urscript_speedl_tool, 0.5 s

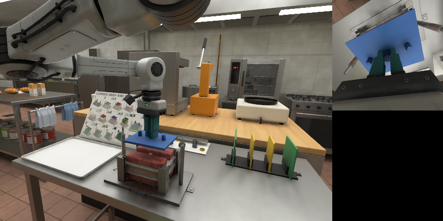R -46 216 577, 1 100 -1, -80 1 60, 17. Base. Camera 400, 1 22 98, 100 -3 0

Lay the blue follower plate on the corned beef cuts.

speedl(in_tool([0.002, 0.002, 0.064, 0.00, 0.00, -0.01]), a=5)
rq_move(254)
set_base([0.000, 0.000, 0.000])
